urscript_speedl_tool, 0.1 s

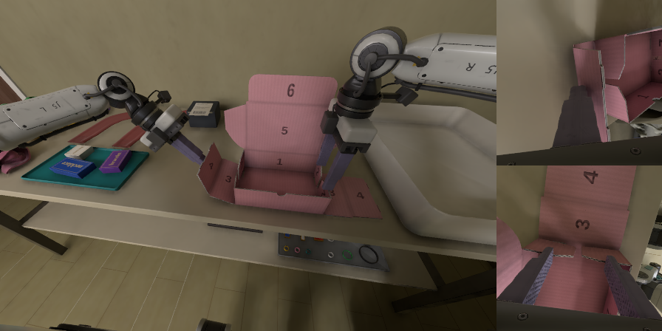R 197 310 307, 1 100 1, -12 1 -99, 74. L -117 331 360, 64 76 -8, 76 -65 -9, 0. Base. Head 9 43. Camera 389, 0 68 73, 100 0 0

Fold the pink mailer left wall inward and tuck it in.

speedl(in_tool([0.000, 0.000, 0.000, 0.00, 0.00, 0.00]), a=5) # right
rq_move(106) # right
speedl(in_tool([0.003, 0.110, 0.057, -0.17, 0.03, 0.02]), a=5) # left
rq_move(175) # left
set_base([0.000, 0.000, 0.00])
set_head([0.00, 0.00])
